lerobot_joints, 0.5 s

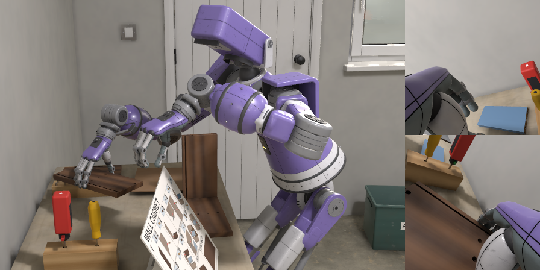R joints 73 27 -34 98 47 -79 2, 587 -92 130, 3 3 -100, 81 59 4, 96, tips 15 -17 120, 21 113 120, 4 113 121, -13 112 119. L joints 115 76 -67 125 55 -82 62, 520 321 323, 25 6 -97, -93 -25 -26, 34, tips 15 -22 124, 21 -71 125, 4 -71 125, -13 -71 121. Torso joints 391. Base. Camera 845 1588 791, -33 -90 -29, -94 35 -1
{"right_j1.pos": 72.7, "right_j2.pos": 26.8, "right_j3.pos": -33.7, "right_j4.pos": 97.6, "right_j5.pos": 46.6, "right_j6.pos": -79.0, "right_j7.pos": 2.4, "right_grip.pos": 100, "right_thumb_x.pos": 15.2, "right_thumb_y.pos": -17.2, "right_thumb_z.pos": 119.5, "right_index_x.pos": 20.7, "right_index_y.pos": 113.5, "right_index_z.pos": 119.6, "right_middle_x.pos": 4.1, "right_middle_y.pos": 112.8, "right_middle_z.pos": 121.0, "right_ring_x.pos": -12.9, "right_ring_y.pos": 112.4, "right_ring_z.pos": 118.8, "left_j1.pos": 115.5, "left_j2.pos": 76.5, "left_j3.pos": -66.7, "left_j4.pos": 125.3, "left_j5.pos": 54.8, "left_j6.pos": -81.7, "left_j7.pos": 61.7, "left_grip.pos": 36, "left_thumb_x.pos": 15.4, "left_thumb_y.pos": -22.0, "left_thumb_z.pos": 124.4, "left_index_x.pos": 20.5, "left_index_y.pos": -70.9, "left_index_z.pos": 125.2, "left_middle_x.pos": 3.9, "left_middle_y.pos": -71.3, "left_middle_z.pos": 125.1, "left_ring_x.pos": -12.6, "left_ring_y.pos": -71.3, "left_ring_z.pos": 121.1, "t1.pos": 391.4, "forward.pos": 0.0, "left.pos": 0.0, "turn_left.pos": 0.0}

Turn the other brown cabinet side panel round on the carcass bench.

{"right_j1.pos": 74.6, "right_j2.pos": 20.8, "right_j3.pos": -35.1, "right_j4.pos": 91.2, "right_j5.pos": 29.6, "right_j6.pos": -80.0, "right_j7.pos": 20.2, "right_grip.pos": 100, "right_thumb_x.pos": 12.2, "right_thumb_y.pos": 2.8, "right_thumb_z.pos": 123.5, "right_index_x.pos": 21.0, "right_index_y.pos": 98.7, "right_index_z.pos": 124.5, "right_middle_x.pos": 4.4, "right_middle_y.pos": 106.4, "right_middle_z.pos": 122.4, "right_ring_x.pos": -11.9, "right_ring_y.pos": 104.5, "right_ring_z.pos": 121.8, "left_j1.pos": 115.5, "left_j2.pos": 76.5, "left_j3.pos": -66.7, "left_j4.pos": 125.4, "left_j5.pos": 54.8, "left_j6.pos": -81.7, "left_j7.pos": 61.7, "left_grip.pos": 36, "left_thumb_x.pos": 15.6, "left_thumb_y.pos": -21.7, "left_thumb_z.pos": 124.4, "left_index_x.pos": 20.5, "left_index_y.pos": -71.8, "left_index_z.pos": 125.1, "left_middle_x.pos": 3.9, "left_middle_y.pos": -71.4, "left_middle_z.pos": 125.0, "left_ring_x.pos": -12.6, "left_ring_y.pos": -71.3, "left_ring_z.pos": 121.1, "t1.pos": 391.5, "forward.pos": -0.1, "left.pos": -0.1, "turn_left.pos": 0.0}
